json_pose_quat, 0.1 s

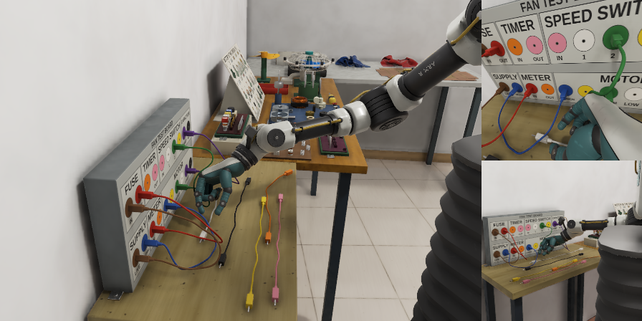R 499 -444 45, 39 60 -71, 84 -54 0, 12, tips 15 28 124, 15 66 126, 7 43 74, -10 40 66, -22 39 60. Base. Camera 752 303 532, -37 -83 -42, -91 41 0
{"arm": {"position": [0.499, -0.444, 0.045], "rotation": [0.183, -0.811, -0.442, -0.337], "gripper": 0.012, "thumb": [0.015, 0.028, 0.124], "index": [0.015, 0.066, 0.126], "middle": [0.007, 0.043, 0.074], "ring": [-0.010, 0.040, 0.066], "little": [-0.022, 0.039, 0.060]}, "base": [0.000, 0.000, 0.000]}

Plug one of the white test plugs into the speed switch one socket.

{"arm": {"position": [0.510, -0.431, 0.038], "rotation": [0.181, -0.814, -0.435, -0.339], "index": [0.015, 0.066, 0.125], "middle": [0.006, 0.043, 0.074]}}
